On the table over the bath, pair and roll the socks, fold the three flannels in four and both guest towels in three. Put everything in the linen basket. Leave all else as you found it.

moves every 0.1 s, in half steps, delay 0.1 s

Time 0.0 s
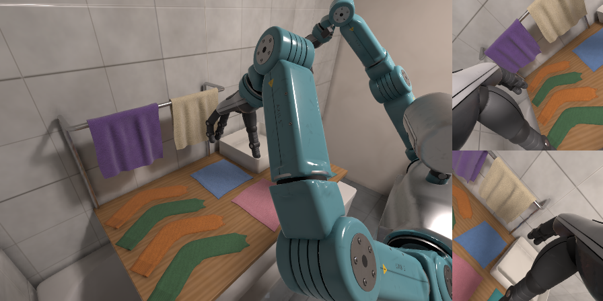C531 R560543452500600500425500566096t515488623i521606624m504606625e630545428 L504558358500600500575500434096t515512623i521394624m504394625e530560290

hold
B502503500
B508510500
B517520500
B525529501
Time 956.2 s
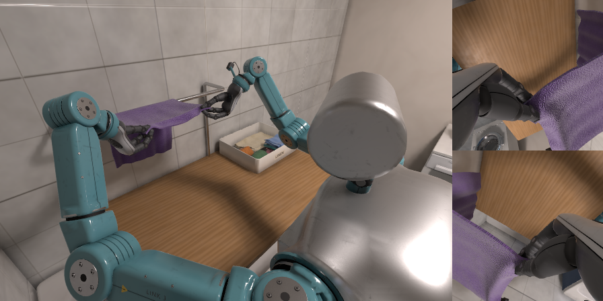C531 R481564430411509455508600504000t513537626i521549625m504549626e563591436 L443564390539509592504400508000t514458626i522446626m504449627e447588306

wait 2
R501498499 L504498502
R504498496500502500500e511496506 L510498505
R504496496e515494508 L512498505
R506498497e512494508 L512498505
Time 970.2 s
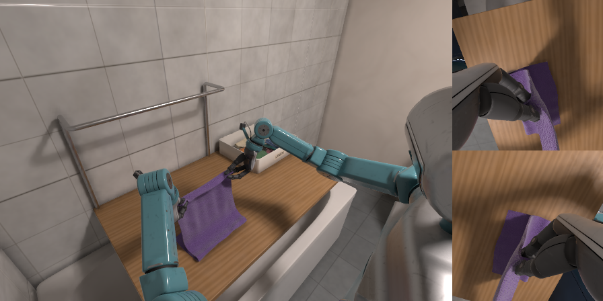C531 R501628424416545471543589514000t513537626i521549625m504550626e593610411 L461628385524545586512411544000t514458626i522446626m504449627e478607292

hold
hold
hold
hold
hold
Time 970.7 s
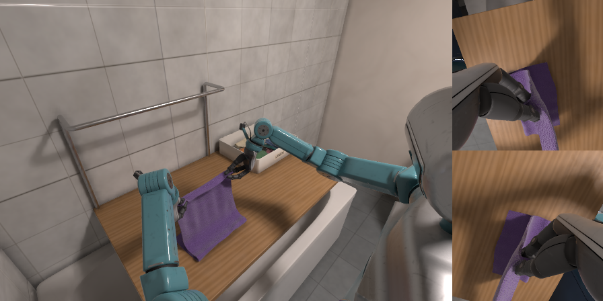C531 R501628424416545471543589514000t513537626i521549625m504550626e593610411 L461628385523545586512411544000t514458626i522446626m504449627e479607292

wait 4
R496506504501502499500 L496506504
R490512509501504499500 L490512509500498500500
R484518515500504500500 L485518516497496500500
R482522519499504499500 L482522519497494500500
R478526520500506497500 L480526520499494501500
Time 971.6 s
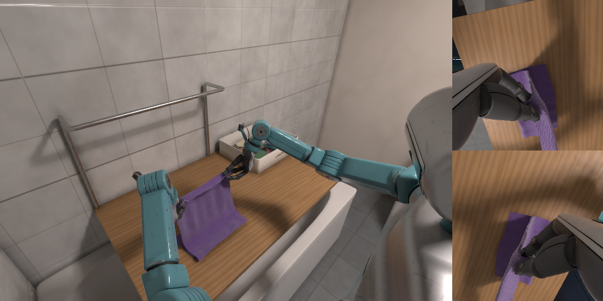C531 R498631427415546473544589514000t513537626i521549625m504550626e590610409 L459631387522546586511411545000t514458626i522446626m504449627e480607295

R478526520501506499500 L478528520499494501500
R478528520501506499500 L476526521499494501500
R477528523501508499500 L477526523499494501500
R476526521501508499500 L476528521499494501500
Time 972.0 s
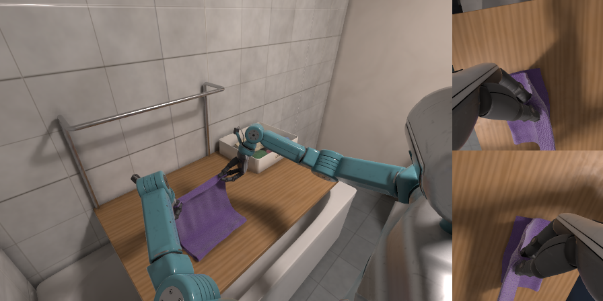C531 R493637431415547477545588512000t513537626i521549625m504550626e585608407 L454637392518547586510412546000t514458626i522446626m504449627e483605301

R478526520501506499500 L478526520499492501500
R479524519501506499500 L479524519
R482522516501506499500 L483522517500494500500
R487516512 L488516513
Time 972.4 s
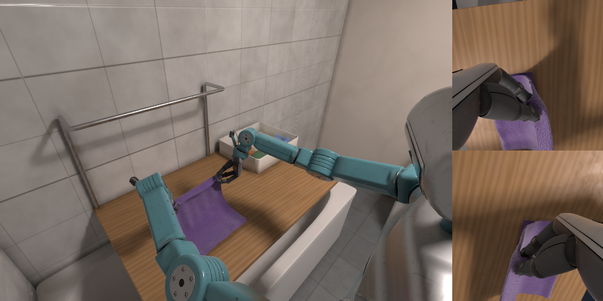C531 R489643436414548481547588510000t513537626i521549625m504550626e578603403 L449643396515548587508412547000t514458626i522446626m504449627e488600309

R490510509501502499500 L491510508499496501500
L496504504
R499502501500502500500
L499500501
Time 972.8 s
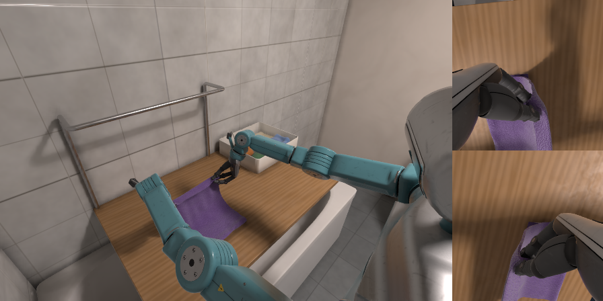C531 R487645437414548482547587510000t513537626i521549625m504550626e575601401 L448645398513548587507412548000t514458626i522446626m504449627e490597312

R501500501
hold
hold
hold
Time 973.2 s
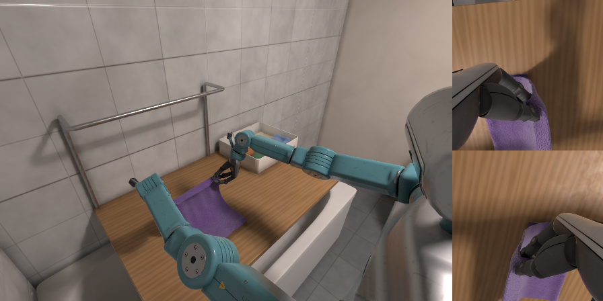C531 R487645437414548482547588510000t513537626i521549625m504550626e575601401 L448645398512548587507413548000t514458626i522446626m504449627e490597313

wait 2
R501508499500500497500 L500508497497500500500
R504516496500500494500 L503516495494500500500
R507522493502498493500 L507522493493502501500
R511526488503496492500 L512526489491504502500
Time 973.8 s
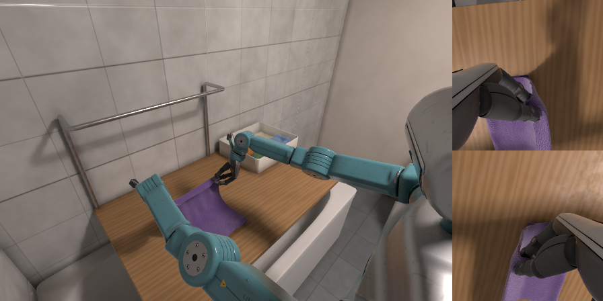C531 R488647437416551482550586510000t513537626i521549625m504550626e575602401 L448647397513551585507414550000t514458626i522446626m504449627e491597313

R516526485502494490500 L516526485490506501500
R519522483502492490500 L519524483490508501500
R521522481502492490500 L521522481491508502500
R520522480503492492500 L521522479491508502500
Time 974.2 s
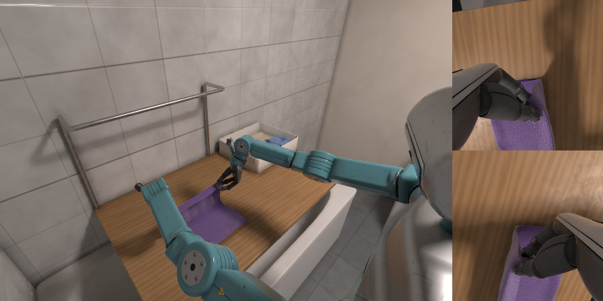C531 R491653433420557480555582514000t513537626i521549625m504550626e578607401 L452653394516557581511418556000t514458626i522446626m504449627e489604309

R521522479502492493500 L521522479493508501500
R522524480502492493500e521520508 L521522481493506501500e490518480
R521524481502494493500e519516507 L521524481493506501500e491516481
R519524483502494493500e518518505 L521524481493508501500e494520481
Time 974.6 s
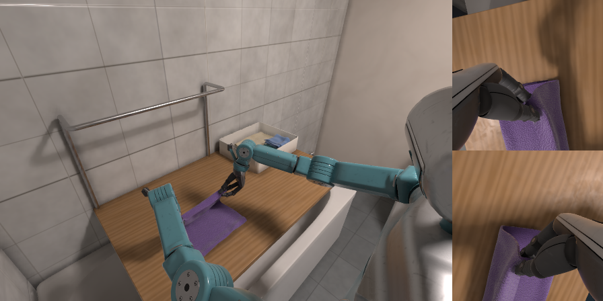C531 R496658429425561477558579519000t513537626i521549625m504550626e582612403 L456658389519561577515421559000t514458626i522446626m504449627e487609304

R519526483500494494500 L520528480493508501500e495522483
R519526483500494494500 L519526483493506501500
R517522483500494494500 L518522484494506500500
R516520485502494496500 L516518485496504501500
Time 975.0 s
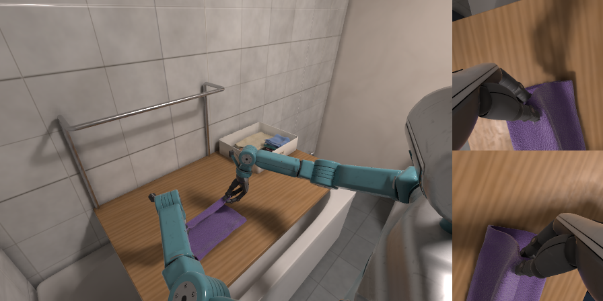C531 R500663425429565474561576522000t513537626i521549625m504550626e586616403 L461663385522565572519424563000t514458626i522445626m504449627e486613301

R512514489502496496500 L512516489497504500500
R509512492 L507510493497504500500
hold
R501502499500498500500 L501502499
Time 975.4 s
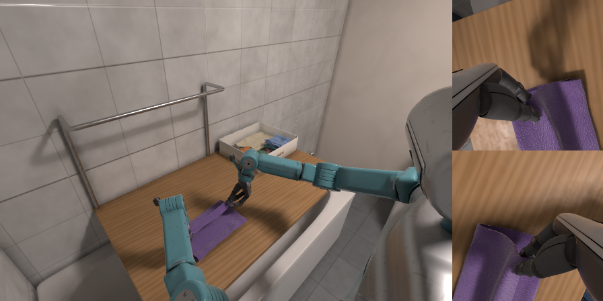C531 R502667423431567473562574524000t513537626i521549625m504550626e588618403 L463666383524567570521426564000t514458626i522445626m504449627e486615299

hold
hold
R503502497501500499500 L503504497
R506506495 L507508493499502501500
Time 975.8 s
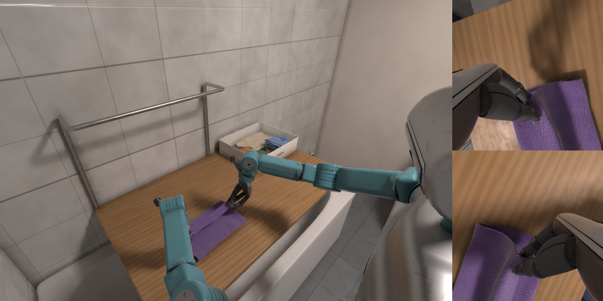C531 R503666423431567472562574525000t513537626i521549625m504550626e588618404 L463666383524567570521426564000t514458626i522445626m504449627e486615299

R510512491502498496500 L512512489496502501500
R513516488502496496500 L513514488496502501500
R515518487502496496500 L513516488496504501500
R516518488502496496500 L515518487494504503500
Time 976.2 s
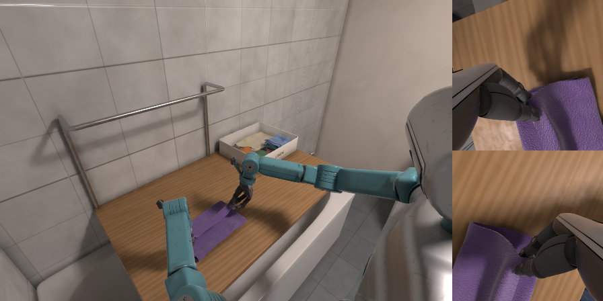C531 R505669420433569472563573527000t513537626i521549625m504550626e590621404 L466669381524569568523428565000t514458626i522445626m504449627e486618297

R516518488502496493500 L516518488494504503500
R515518487502496493500 L516518488496504501500
R514518485502496496500 L515520487496504501500
R515520487502496496500 L515520487496506501500
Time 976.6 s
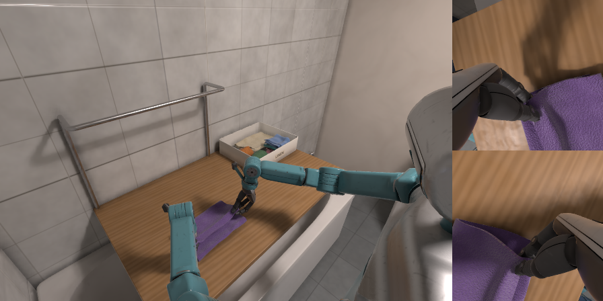C531 R508673418437572471566569530000t513537626i521549625m504550626e592623403 L469673378525572565526430567000t514458626i522445626m504449627e486620295

R513518488502496496500 L513516488496504501500
R510516491502496496500 L510514491496504501500
R507512493 L506512492
R506508495501498499500 L504510496499502501500
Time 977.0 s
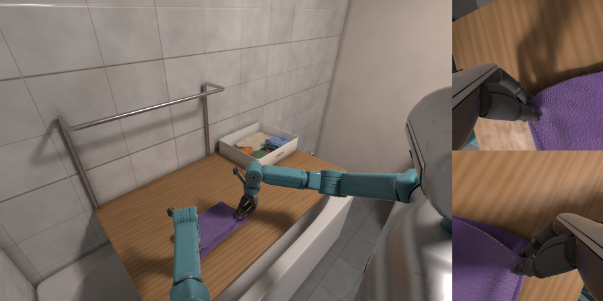C531 R511677415440574470567567532000t513537626i521549625m504550626e593625403 L472677375527574562529433568000t514458626i522445626m504449627e487622294

R503504497 L503504497
hold
hold
hold
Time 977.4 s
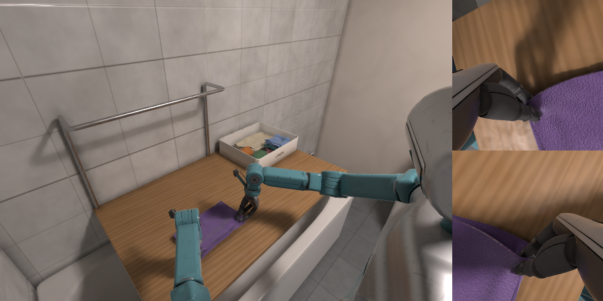C531 R512678415440574470567567533000t513537626i521549625m504550626e594625403 L472678375526574561529433568000t514458626i522445626m504449627e487622293

R501498501t503517495i499493498m500496498 Lt502484495i499509497m500505497
Rt503506497i500503500m500505499 L500498500t501497498i499500498m500496498
R504498502t502493498i500515501m500514500 L501496499t501510499i499490500m500486500
R504498502t502488499i499518501m500514500 Lt501515498i499487499m501486499
R504496502t502487499i499515499m500513500 L501498499t500516498i500489499m501488499
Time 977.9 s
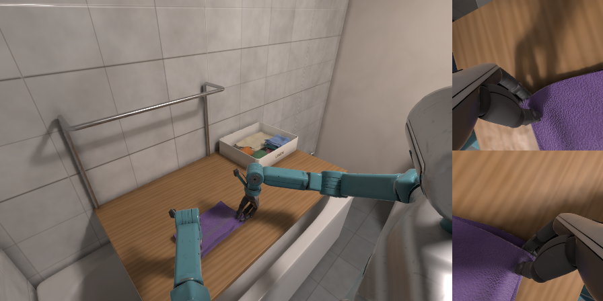C531 R512677415440574470567567533014t515533624i521562626m504561625e594625403 L472677375526574561530433568013t515466625i521437626m504438626e487622293

R503496500t501493500i500506499m500506500 Lt500509499i500495499m500495499
R503498500t500498500i500501499 L501498499t500503500i500499500m500497500
R504498502 L501496499
hold
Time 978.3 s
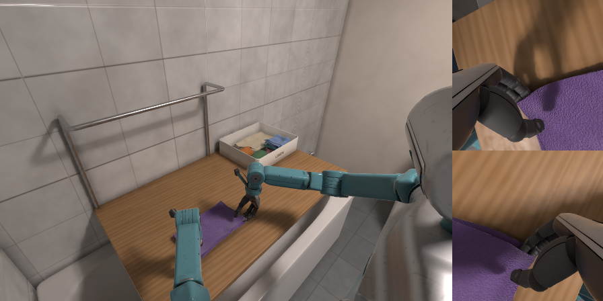C531 R513677415440574470567567533027t515526624i521568625m504567625e595625404 L473677375526574561529433568027t515474624i521432625m504432625e486622293

R501498501 L500498500
R501498501 L500498500m500501500
hold
hold
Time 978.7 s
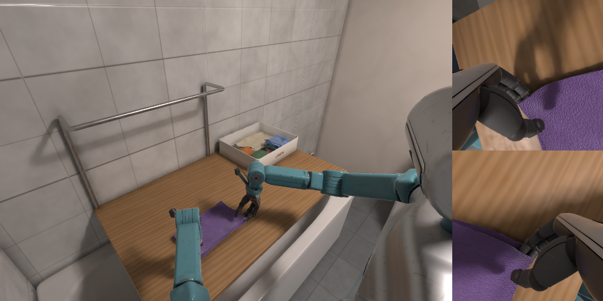C531 R513676415440574470567567533027t515526624i521568625m504567625e595625404 L473676375527574561529433568026t515474624i521433625m504433625e486622293

hold
R508500503t500498500i500501500m500502500 L496500490t500502500i500498500m500498500
R518500508 L493500480
R529498514 L487498471
R534496517i500501500 L488496465
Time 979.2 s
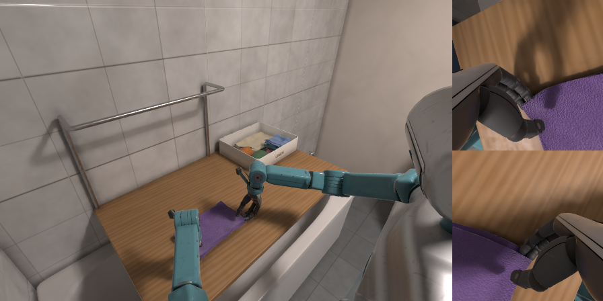C531 R516676416440574470567567533029t515525624i521569625m504569625e599626405 L472676372526574561530433568029t515476624i521431625m504431625e485623289

R537492518502498496500 L487492461496502501500
R536486516503494492500 L487486461490504504500e481486476
R530476516506492489500e512480519 L488476465488508505500
R526470514508492485500 L490470471487510506500
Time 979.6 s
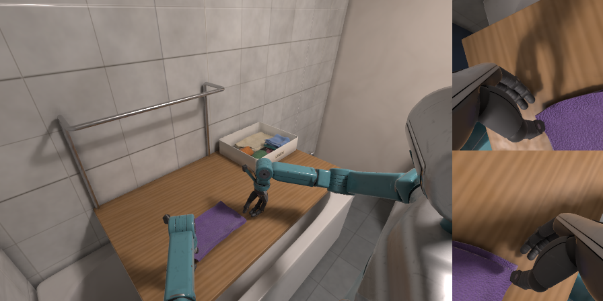C531 R524674420444577470568564536030t515524624i521569625m504569625e604624409 L469674364526577558532437570030t515476624i521431625m504431625e481621283

R521466511509490484500 L493466477484512509500
R515468505512484484500 L497468484481514512500
R508476500514476485500 L500476492482522513500
R503484497516472488500 L504484496486530515500
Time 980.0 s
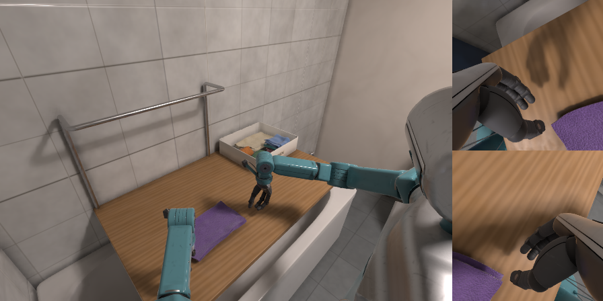C531 R528667422456585472571552548030t515524624i521569625m504569625e602619411 L468667358525586545544448574030t515476624i521431625m504431625e479617285

R499488496516468491500 L506488500489532515500
R496490496516468491500 L507490502492532515500
R496492496516468491500 L505490503491532516500
R497492494516468491500 L504492502489532515500
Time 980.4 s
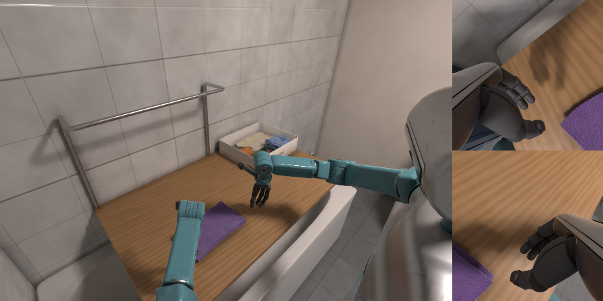C531 R528665421469591474560540569030t515524624i521569625m504569625e600617411 L469665358524591533566460564030t515476624i521431625m504431625e479614287

R499492496516468491500 L505492503489532515500
R497492494516468491500 L507494505491532516500
R496494493516468491500 L507494505491532516500
R496494493516466491500e497484505 L507494505491532514500
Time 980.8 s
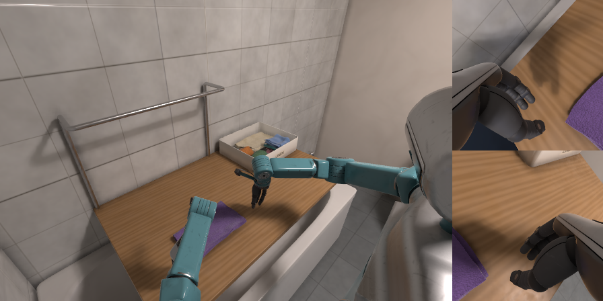C531 R528664420481596479544527586030t515524624i521569625m504569625e599615412 L470664358519596520583473548030t515476624i521431625m504431625e479612288

R495496494516468491500 L507494505491532514500
R495494494517468492500 L507496505491534516500e496484504
R495496491515468492500 L507498505491534516500
R496498493515468492500 L507498505489532515500
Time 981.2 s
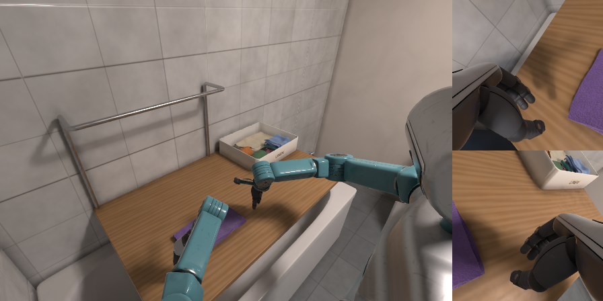C531 R528663419492599488522513597030t515524624i521569625m504569625e598612412 L471663359511599509595487528030t515476624i521431625m504431625e478609289

R493498493516468491500 L508498506489532515500
R493498493516468491500 L507498507492532515500
R495500491513470496500 L508500506495532512500
R496500493510474499500 L507500505501534510500
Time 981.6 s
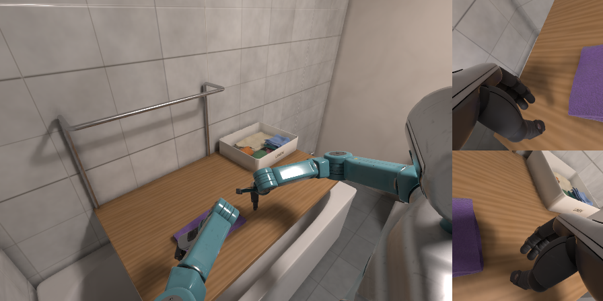C531 R527662418499600499499501600030t515524624i521569625m504569625e598611413 L472662360501600501600499504030t515476624i521431625m504431625e478608290

R493500493507476502500 L505500506504536507500
R492500491507476505500 L505500506504536507500
R492502491507476505500 L507500507504536507500e489488475
R491502492507476502500 L508500509505536506500
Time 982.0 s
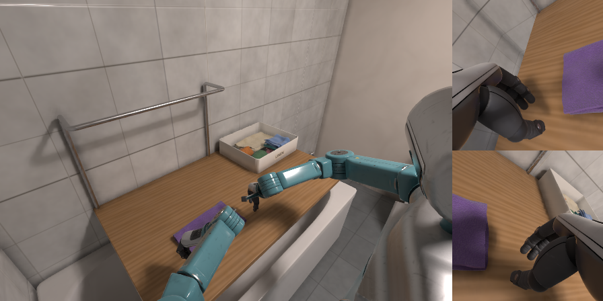C531 R525662416497600505481495598030t515524624i521569625m504569625e601611414 L473662361495600503597505478030t515476624i521431625m504431625e475607284

R489500491507478502500 L507500510504536504500
R488502489507478505500e505494506 L508504512504536504500
R487502488507476505500 L508502512505536506500
R485502489505476503500 L508502512505536506500
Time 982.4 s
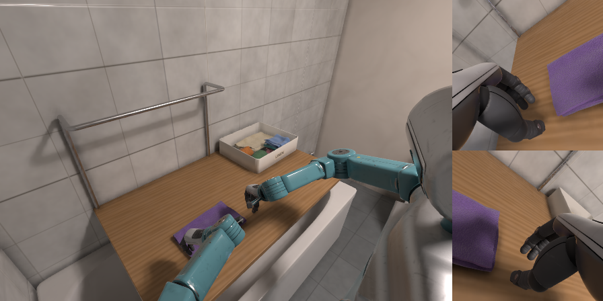C531 R523663415494599509465489593030t515524624i521569625m504569625e602610415 L475663364493599508588510453030t515476624i521431625m504431625e474606279

R484502488505476503500 L509502513505536506500
R484504488505478503500 L508504515505536506500e494492481
R482504486505478503500 L509504516505538506500e494490484
R482504486507476505500 L509502516505538506500
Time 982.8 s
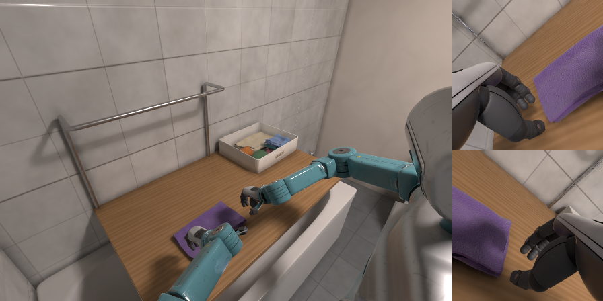C531 R519663412490599512449484585030t515524624i521569625m504569625e603610415 L477663367491599514571516431030t515476624i521431625m504431625e472605275

R482504486508476503500 L509504516504536507500
R482506486507478502500 L509504516504534507500
R481504488505480503500 L508506515504532504500
R484504488504482504500 L505506514503528503500
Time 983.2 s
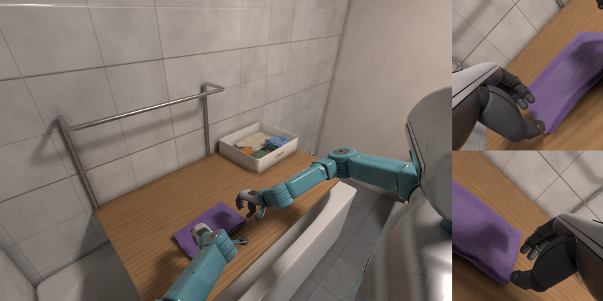C531 R515664409486598516436479574030t515524624i521569625m504569625e603610415 L479664371490598519549522416030t515476624i521431625m504431625e472604273

R488504492503486503500 L505504512503522503500
R493504495503490500500 L505502509503516503500
R496502498503494500500
hold
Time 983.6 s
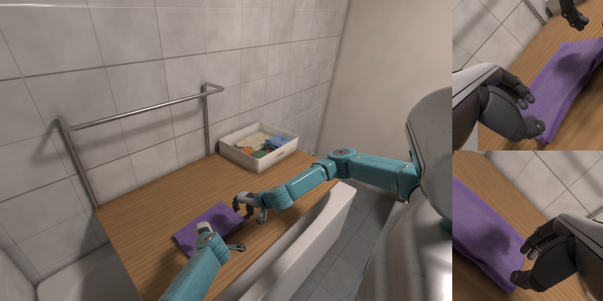C531 R512665408483597517430476567030t515524624i521569625m504569625e603611415 L480665373491597522536524410030t515476624i521431625m504431625e471604273

R500500500
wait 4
L501502501
hold
hold
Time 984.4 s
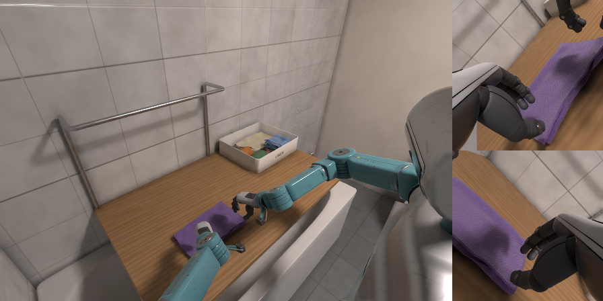C531 R512665408483597517429476567030t515524624i521569625m504569625e603611415 L480665373491597522536524410030t515476624i521431625m504431625e472604273

hold
R496506501t500494500i500506500m500506500 L497506503t500506500i500494500m500494500
R491512505t500492500i500508500m500508500 L494512508t500508500i500492500m500492500
R487520506e490502495 L489520512
R485524508e489504494 L488524513
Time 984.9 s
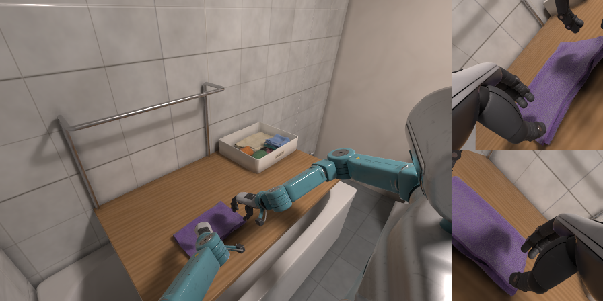C531 R511667408483597517429476567042t515518624i521576625m504576625e602611414 L479667374491597522536524410042t515482624i521424625m504425625e472605274

R485528508e489510491 L489528512
R487534506e491516490 L491532511
R491534505e493516490 L493536507
R497536503e498518491 L496536504
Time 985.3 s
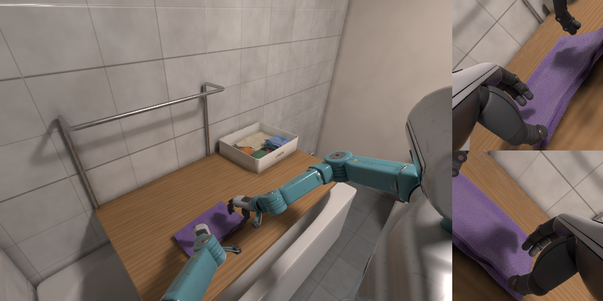C531 R508673410483597517429476567046t515516624i521577625m504577625e600614412 L477673377491597522536524410046t515484624i521423625m504423625e474609277

R500532500e499516493 L499532501
R500528500e499514493 L500528500
R500522500e500510494 L500522500
R499516499e499506496 L500514500
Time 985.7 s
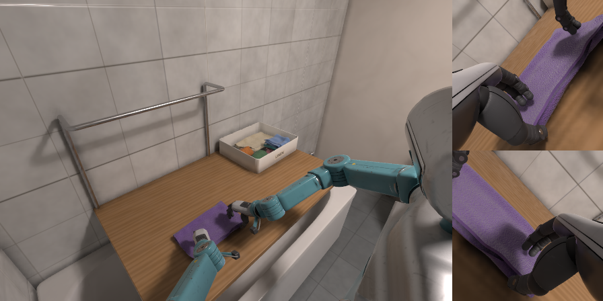C531 R508680410483597517429476567046t515516624i521577625m504577625e600617411 L476680377491597522536524410046t515484624i521423625m504423625e475612278

R500508500 L500508500
hold
hold
R499502501501500501500t501503500i500498500m500497500 L500500503503500500500t500497500i500503500m500502500
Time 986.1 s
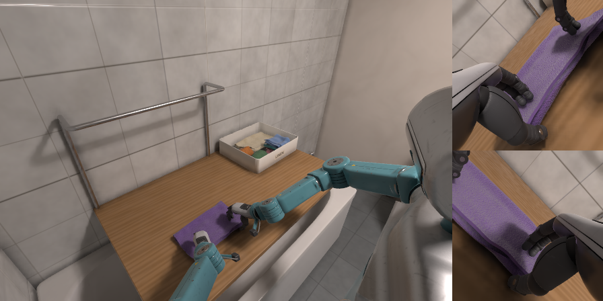C531 R508681410483597517429476567046t515517624i521577625m504577625e599617410 L476681377491597522536524410046t515484624i521423625m504423625e476613278

R497500503503500503500t500506500i500495500m500495500 L498500504504500502500t500494500i500505500m500505500
R497500505503500503500m500495500 L497500505504500502500i500505500
R496500504503500503500t500504500i500496500m500495500 L497500505504500502500t500496500i500505500m500505500
R497500503503500503500t500504500i500496500m500495500 L498498504504500502500t500497500i500505500m500505500
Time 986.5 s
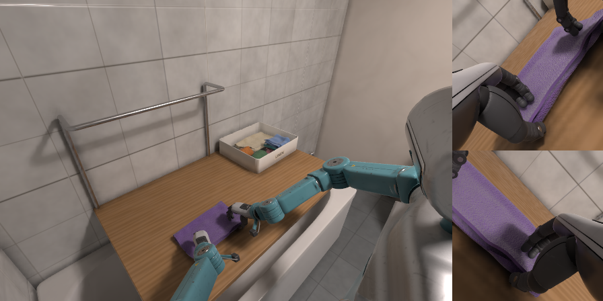C531 R507681411481596519430473566035t515522624i521572625m504572626e599618410 L476681378490596525536527410035t515478624i521428625m504428625e476614278

R497500503503500503500t500504500i500496500m500495500 L498498504504500502500t500497500i500505500m500505500
R496498504503500503500t500504500i500496500m500494500 L498500504t500497500i500505500m500505500
R496498504503500503500t500504500i500496500m500494500 L498500504503500500500t500496500i500505500m500505500
R497498503503500503500t500504500i500496500m500494500 L498498504504500502500t500496500i500505500m500505500
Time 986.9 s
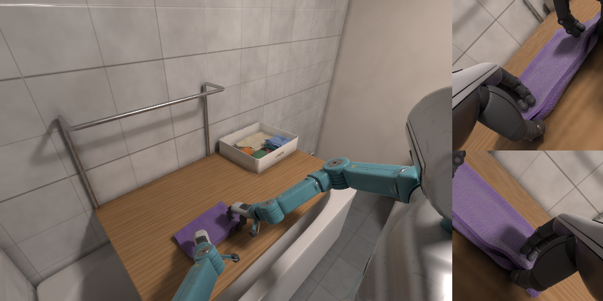C531 R506681412479596520430471566025t515526624i521567625m504565626e599618410 L476681379489596527535529411025t515475624i521435625m504435625e477615277

R497500503503500503500t500505500i500496500m500494500 L498498504504500502500t500496500i500505500m500505500
R496500504503500503500t500505500i500496500m500494499 L497500505504500502500t500496500i500505500m500505500
R496500504503500503500t500505500i500496500m500494499 L497500505504500502500t500496500i500505500m500505500
R497498503503500503500t500505500i500495500m500494500 L498500504504500502500t500496500i500506500m500505500
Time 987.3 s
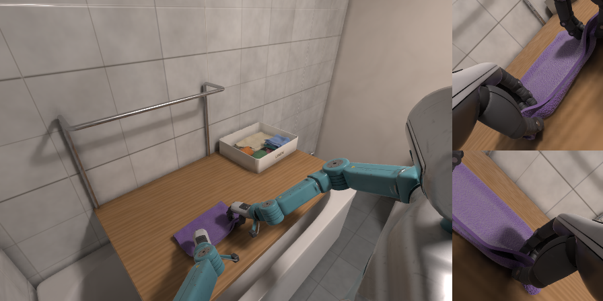C531 R505681412477595522431468565014t515531625i521562625m504558625e599619410 L475681380488595530535532412015t516470624i521441626m504441625e477617277

R497498503503500503500t500505500i500495500m500495500 L498500504t500495500i500506500m500505500
Rt500506500i500495500m500494500 Lt499495500i500507500m500505500
R499502501t500506499i500495500m500493499 Lt499494500i500507499m500506500
Rt500508499i500495500m500493499 L500500500t499493500i500509498m500506500
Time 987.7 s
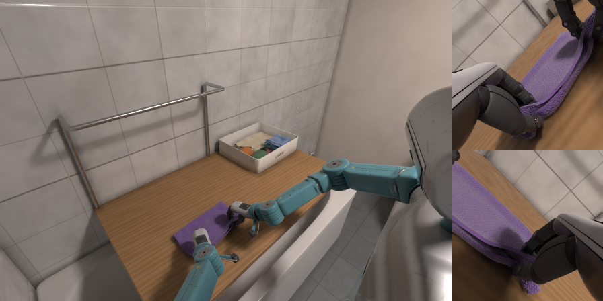C531 R505680413475594523431466564006t515534625i521557626m504554627e599619409 L475680381488594531535534412008t516468625i521446627m504446626e477617277

Rt500504499i500494500m500497499 Lt499497499m500507499
Ri500493499 Lt500493498i499506498m500504498
Ri500492498 Lt500488497i499508497m500505497
Rt501509498i500496499m501495498 Lt501483496i499509497m500505497
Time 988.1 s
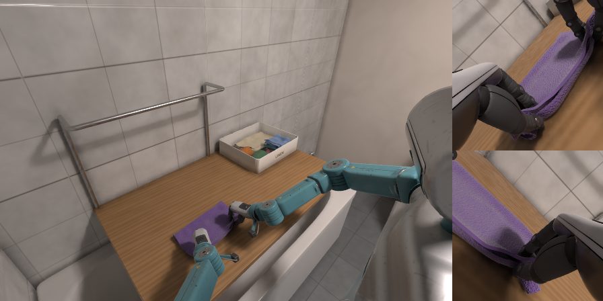C531 R505680413475594523431466564005t515532626i521552626m503554627e599619409 L475680381488594531535534412006t515469626i521449626m504448626e477617277

Rt501513497i499495498m501493497 Lt501481495i499510496m500506497
Rt501517495i499492497m501492497
Rt501517495
Rm500492496 Li498511496
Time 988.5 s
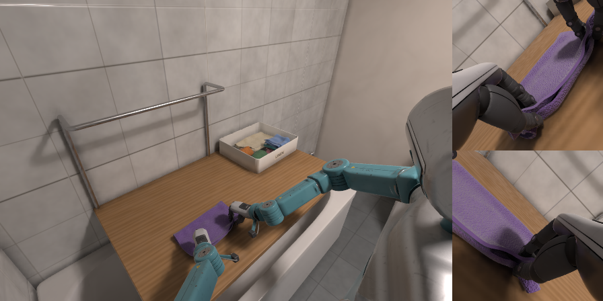C531 R505680413476594523431466564004t515534626i522552626m503553627e599619409 L475680381488594531535534412004t516467626i521447626m503448626e477617277

Rt501517495
R499498501 L499498501
R496490504 L496490504
R493480507 L493480507e493482504
R491468511 L488466511e490472507
R486458515 L485458513e488468508
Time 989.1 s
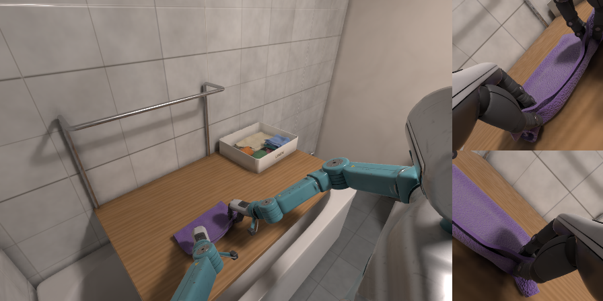C531 R504676414476594523431466564004t515534626i522552626m503553627e599617410 L474676382488594531535534412004t515467626i521448626m503449626e476614278

R482452516 L484454515e490464509
R481450517 L481452517e491462511
R479450519 L478450520e492462515
R479454521 L478454520e492460518
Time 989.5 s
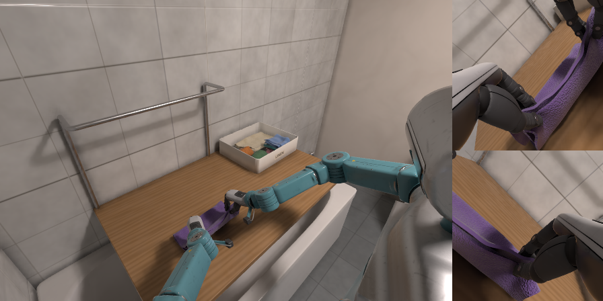C531 R500666418476594523431466564004t515534626i522552626m503553627e597612412 L469666386488594531535534412004t515467626i521448626m503449626e474606281

R476456524499500499500 L476456524499500499500e495460521
R475456525 L473456524e497458521
R476456524499500499500 L475454523499500499500e499458520
R478454520499500499500 L478454520499500499500
